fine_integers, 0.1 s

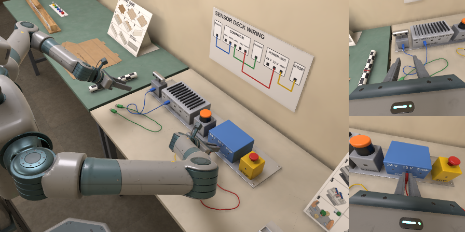R 766 -202 63, 78 0 -62, 1 -100 1, 11. L 611 318 165, 76 0 -65, 1 -100 0, 45. Base. Camera 84 -841 1100, 43 60 -68, 81 -58 -1
76566,-20150,6349,28303,169,13597,1122,61089,31795,16482,-28492,-91,-13189,4491,0,0,0

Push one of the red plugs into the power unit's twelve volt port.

77244,-20147,6347,28302,176,13598,35,61094,31808,16470,-28492,-103,-13182,4491,-6,0,1
